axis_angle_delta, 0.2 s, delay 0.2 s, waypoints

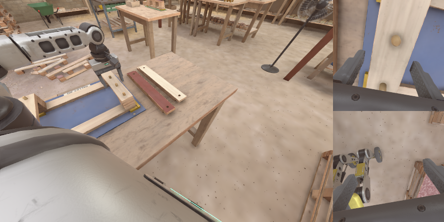R 263 -386 312, 0 0 -100, 0 -100 0, 110. L 385 493 85, 0 0 -100, -93 38 0, 76. Base. Head 29 52. Camera 106 36 434, 54 30 -78, 48 -88 0

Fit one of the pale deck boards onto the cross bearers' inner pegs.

right position: -0.1 -0.1 0.1
left position: 0.4 -0.5 2.6; rotation: -0.76 0.30 0.58 0.5
base: 0.0 0.0 0.0
